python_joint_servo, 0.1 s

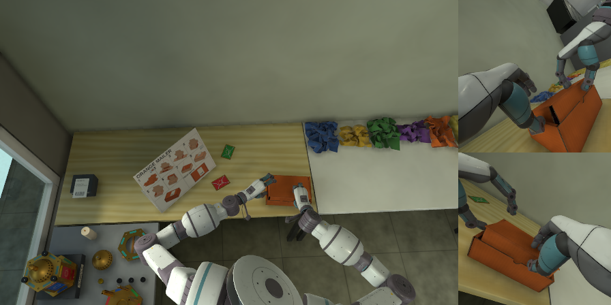R joints 64 47 -70 120 9 -60 65, 677 -73 915, 33 10 -94, 90 25 34, 34, tips 22 32 153, 30 85 154, 6 88 154. L joints 38 47 -45 112 -23 -13 78, 689 77 927, 56 -51 -65, -61 27 -74, 68, tips 22 -9 150, 29 -98 154, 6 -96 154. Torso joints 513. Base. Camera -18 67 2578, 45 15 -88, 29 -96 -1
right.servo_j([1.119, 0.821, -1.220, 2.095, 0.153, -1.040, 1.134])
right.gripper.move(0.034)
right.move_thumb(0.022, 0.032, 0.153)
right.move_index(0.030, 0.085, 0.154)
right.move_middle(0.006, 0.088, 0.154)
left.servo_j([0.656, 0.815, -0.791, 1.962, -0.394, -0.224, 1.360])
left.gripper.move(0.068)
left.move_thumb(0.022, -0.009, 0.150)
left.move_index(0.029, -0.098, 0.154)
left.move_middle(0.006, -0.096, 0.154)
torso.move(0.513)
base.move(0.000, 0.000, 0.000)

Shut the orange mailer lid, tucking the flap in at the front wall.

right.servo_j([1.185, 0.814, -1.247, 2.085, 0.322, -1.105, 1.080])
right.gripper.move(0.046)
right.move_thumb(0.022, 0.024, 0.154)
right.move_index(0.030, 0.092, 0.155)
right.move_middle(0.006, 0.093, 0.155)
left.servo_j([0.634, 0.868, -0.758, 2.025, -0.376, -0.251, 1.372])
left.gripper.move(0.073)
left.move_thumb(0.021, -0.007, 0.151)
left.move_middle(0.006, -0.097, 0.154)
